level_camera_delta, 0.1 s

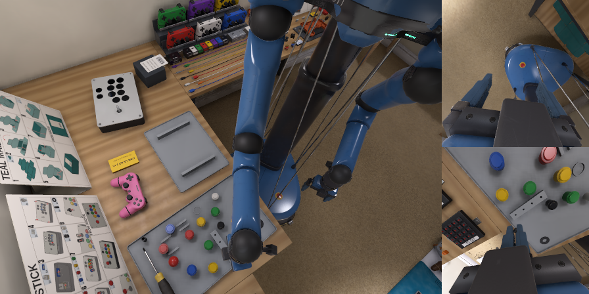R 110 835 66, 0 100 0, -19 0 98, 8. L 506 1024 336, 0 100 0, -89 0 45, 94. Base. Camera 1734, 7 88 47, 100 -8 0

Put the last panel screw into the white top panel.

R494500507500500500492 L500500500 B500500500
